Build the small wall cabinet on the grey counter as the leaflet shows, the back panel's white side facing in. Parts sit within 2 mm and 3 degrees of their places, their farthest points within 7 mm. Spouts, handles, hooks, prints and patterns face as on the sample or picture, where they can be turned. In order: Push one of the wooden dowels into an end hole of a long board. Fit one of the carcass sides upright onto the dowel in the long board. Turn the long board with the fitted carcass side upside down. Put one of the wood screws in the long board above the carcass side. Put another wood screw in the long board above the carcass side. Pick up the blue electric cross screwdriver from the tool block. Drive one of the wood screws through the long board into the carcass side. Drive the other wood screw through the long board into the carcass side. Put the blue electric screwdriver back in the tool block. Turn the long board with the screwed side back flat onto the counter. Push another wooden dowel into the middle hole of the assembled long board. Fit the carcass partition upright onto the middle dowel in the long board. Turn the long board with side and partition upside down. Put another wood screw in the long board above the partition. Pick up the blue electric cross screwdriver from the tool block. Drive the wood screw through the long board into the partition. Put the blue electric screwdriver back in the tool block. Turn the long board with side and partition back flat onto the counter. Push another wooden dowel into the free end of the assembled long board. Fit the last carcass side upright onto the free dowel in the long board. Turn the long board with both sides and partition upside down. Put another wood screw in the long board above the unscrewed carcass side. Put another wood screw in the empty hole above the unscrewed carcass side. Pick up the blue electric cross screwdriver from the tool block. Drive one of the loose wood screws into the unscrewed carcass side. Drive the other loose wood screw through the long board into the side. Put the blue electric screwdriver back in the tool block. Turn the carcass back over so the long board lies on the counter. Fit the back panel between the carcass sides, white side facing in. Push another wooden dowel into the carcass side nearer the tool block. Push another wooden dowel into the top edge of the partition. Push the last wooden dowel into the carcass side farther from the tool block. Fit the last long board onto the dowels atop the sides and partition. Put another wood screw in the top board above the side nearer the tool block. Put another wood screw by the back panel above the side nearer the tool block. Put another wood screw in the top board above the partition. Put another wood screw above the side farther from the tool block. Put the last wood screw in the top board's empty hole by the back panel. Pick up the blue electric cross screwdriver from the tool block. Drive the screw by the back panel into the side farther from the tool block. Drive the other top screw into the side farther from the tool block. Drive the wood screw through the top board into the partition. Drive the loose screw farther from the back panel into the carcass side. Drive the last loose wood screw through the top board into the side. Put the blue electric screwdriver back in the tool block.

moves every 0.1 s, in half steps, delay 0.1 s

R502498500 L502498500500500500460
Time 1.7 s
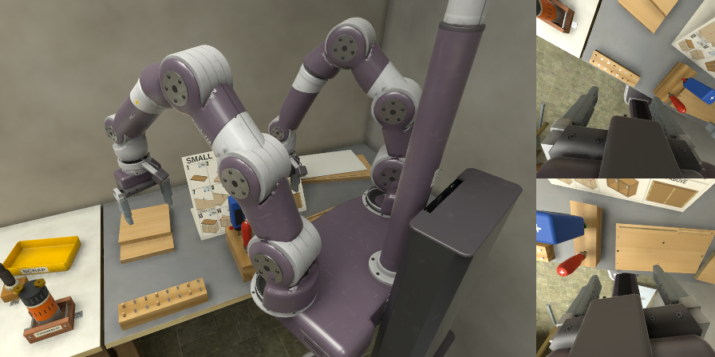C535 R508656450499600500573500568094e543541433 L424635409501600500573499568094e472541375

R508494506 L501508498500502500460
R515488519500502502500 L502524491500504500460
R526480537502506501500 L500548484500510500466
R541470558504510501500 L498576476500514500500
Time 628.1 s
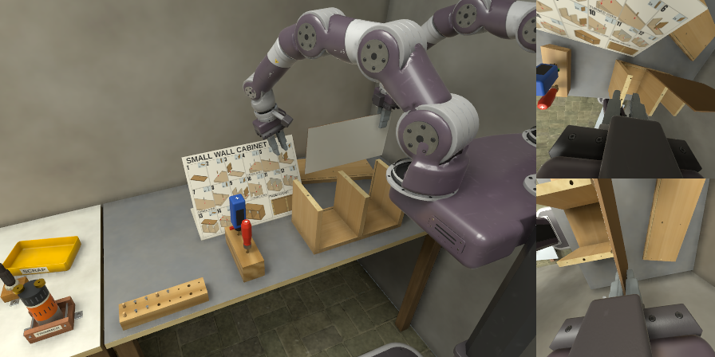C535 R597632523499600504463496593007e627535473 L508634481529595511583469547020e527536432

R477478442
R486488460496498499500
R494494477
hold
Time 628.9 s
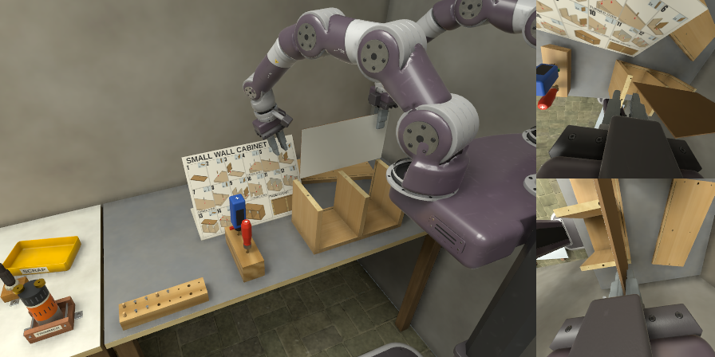C535 R592628512500600500462500593007e624529467 L508634481529595512583469547020e527536432

hold
hold
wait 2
R504498499 L504498499
hold
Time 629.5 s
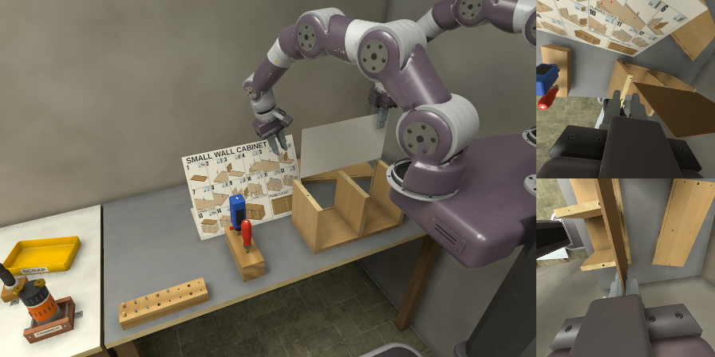C535 R592628512500600500462500593007e624529467 L508634481529595512583469547020e527536432

R504498499 L504498499
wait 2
R502498500
R500498502502502500500
R501496504
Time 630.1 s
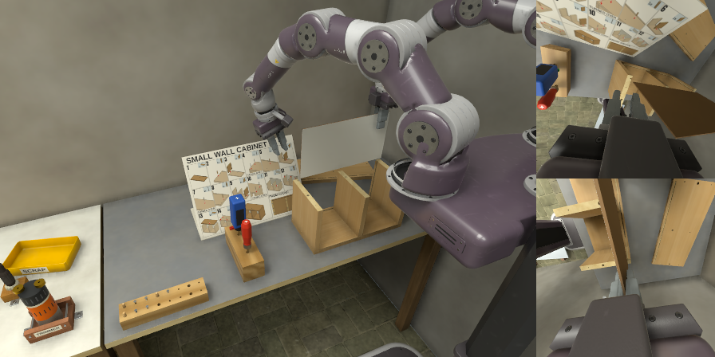C535 R592628513500600500462500593007e624529467 L508634481529595512583469547020e527536432

R501496504501502498500
R500502502501502498500
R498506499501500498500
R495508497
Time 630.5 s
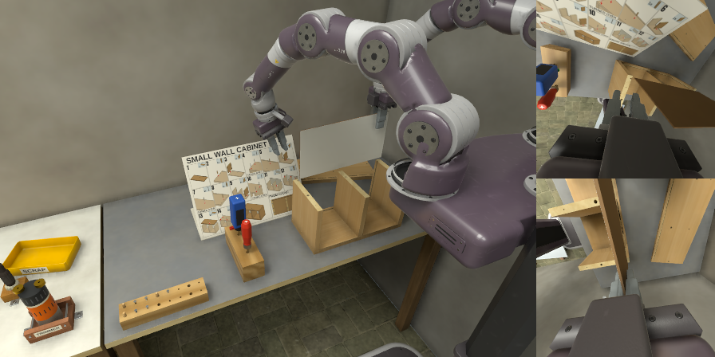C535 R592628514503600502464500593007e623530467 L508634481529595512583469547020e527536432

R495508495502500500500
R494504493
R492500494500500500500
R497498495498498500500
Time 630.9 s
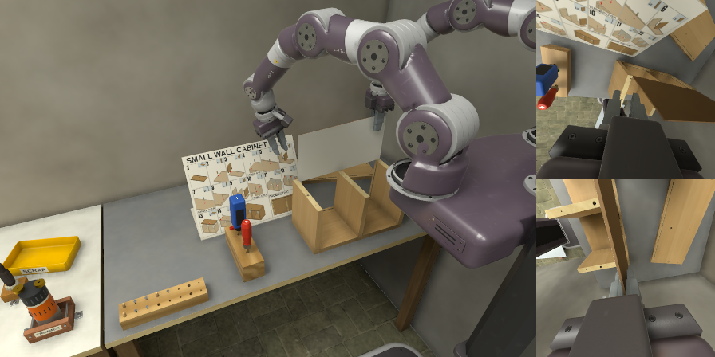C535 R590630513505600503464499593007e621532467 L508634481529595512583469547020e527536432

R499496496499496502500
R499496496
R499498494499496504500
R499498494499496504500
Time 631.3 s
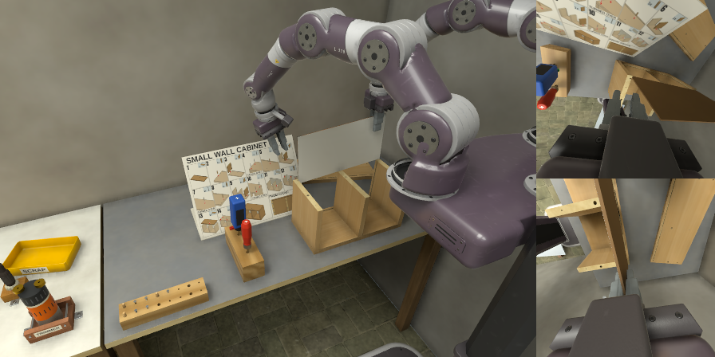C535 R590630513506600503463499593007e620532467 L509634481529595512583469547020e527536432

R499498494499494502500
R498498492497496503500
R499500494
R499500496497500503500
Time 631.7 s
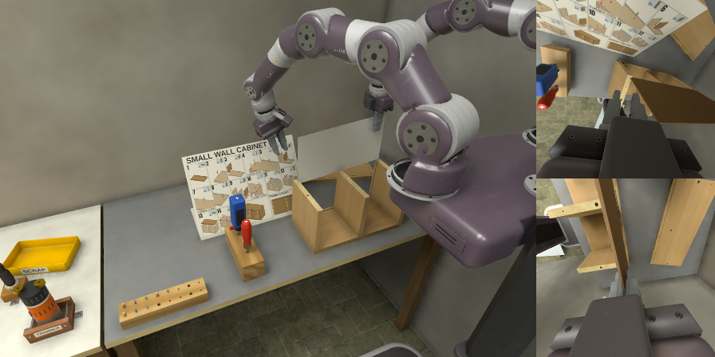C535 R589630512504600503461499592007e620532466 L508634481529595512583469547020e527536432

R501502498497502503500
R502504500
R502506500499500504500
R501504498499500504500
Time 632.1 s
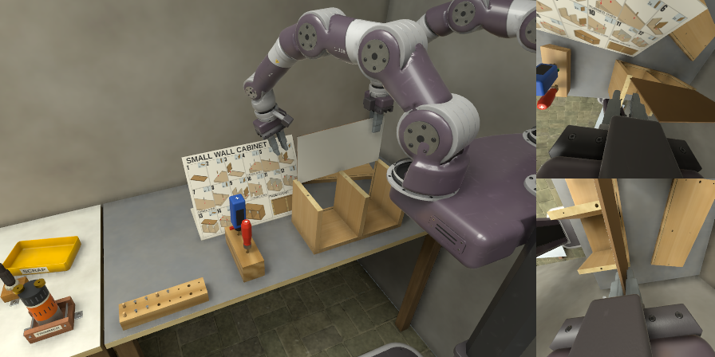C535 R589631512504600502462500593007e620532467 L509634481528595512583469547020e527536432

hold
R501502498
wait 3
R501502496
R500502494499502502500
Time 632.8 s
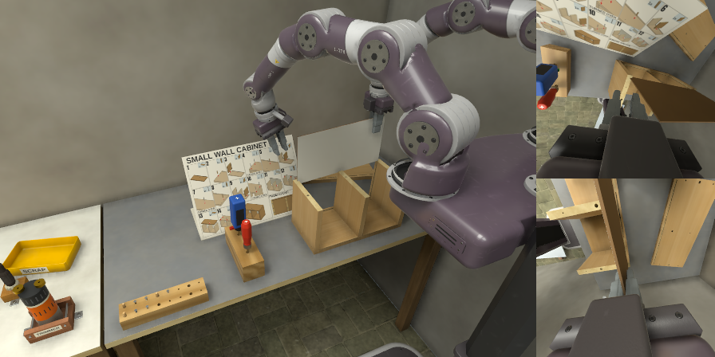C535 R589631512503600502462500593007e621533467 L509634481529595512583469547020e527536432

R502502493
R502502491497502503500
R504502491
R504502491497502503500
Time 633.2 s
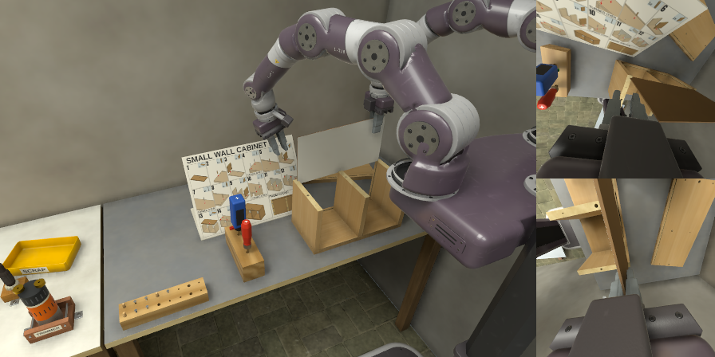C535 R589632512503600502463499593007e621532467 L509634481529595512583469547020e527536432

hold
R503502495497502505500
R503502495
R501502498
